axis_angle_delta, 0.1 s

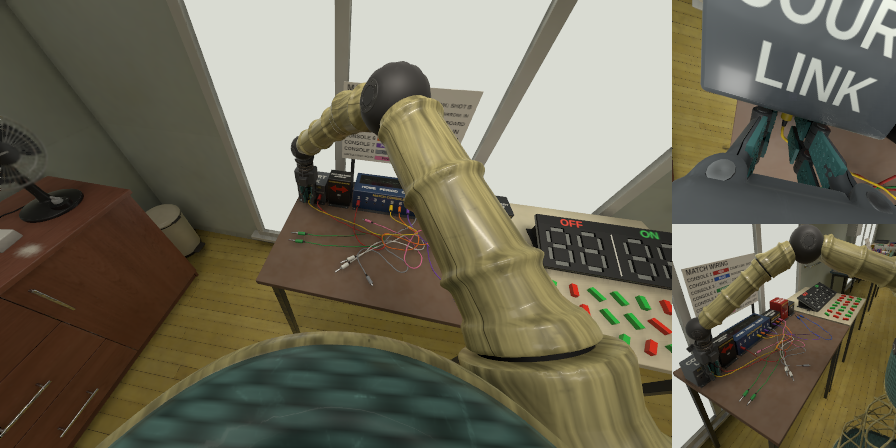R 864 166 54, -1 -1 -100, -16 -99 1, 23. Base. Camera 129 5 698, 67 4 -74, 6 -100 0

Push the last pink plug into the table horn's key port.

position: -0.1 -0.1 0.6; rotation: 0.27 0.69 -0.68 0.1
base: 0.0 0.0 0.0
